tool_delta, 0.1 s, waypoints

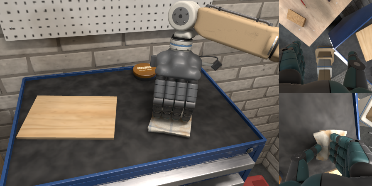R 115 462 535, -4 97 -24, -15 -24 -96, 28, tips 0 -28 180, 43 26 184, 14 26 184, -14 26 184, -43 26 184. L -354 322 236, 0 100 0, 50 0 87, 156, tips 0 97 180, 43 -93 183, 14 -93 183, -14 -93 183, -43 -93 183. Camera 1456, 2 61 79, 100 -4 0

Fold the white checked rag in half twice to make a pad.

R500501504508500500501t500499500i500499500m500499500r500499500l500499500 L500501500500500500500
